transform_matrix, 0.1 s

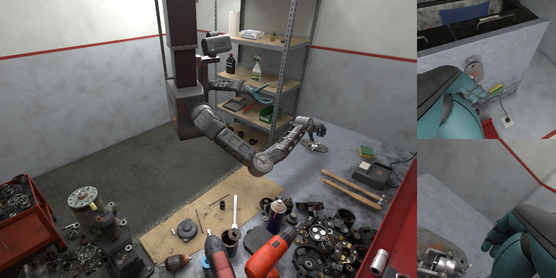R 699 -309 1043, 36 -2 -93, 90 29 34, 38, tips 15 20 125, 21 73 125, 4 74 125, -12 74 122. L 571 36 1209, 74 -58 35, -27 21 94, 96, tips 15 12 123, 21 -106 124, 4 -106 125, -13 -107 122. Base. Camera -241 -1127 1768, 26 79 -56, 95 -32 -2
right matrix: -0.267 0.895 0.357 0.699 0.957 0.291 -0.016 -0.309 -0.118 0.337 -0.934 1.043; gripper: 0.038; thumb: 0.015 0.020 0.125; index: 0.021 0.073 0.125; middle: 0.004 0.074 0.125; ring: -0.012 0.074 0.122
left matrix: 0.620 -0.270 0.737 0.571 0.785 0.215 -0.582 0.036 -0.001 0.939 0.345 1.209; gripper: 0.096; thumb: 0.015 0.012 0.123; index: 0.021 -0.106 0.124; middle: 0.004 -0.106 0.125; ring: -0.013 -0.107 0.122
base: 0.000 0.000 0.000

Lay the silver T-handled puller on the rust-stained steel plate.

right matrix: -0.342 0.855 0.389 0.724 0.903 0.414 -0.114 -0.301 -0.258 0.313 -0.914 1.029; index: 0.021 0.074 0.125
left matrix: 0.621 -0.270 0.736 0.571 0.784 0.215 -0.582 0.035 -0.001 0.939 0.345 1.209
base: 0.000 0.000 0.001
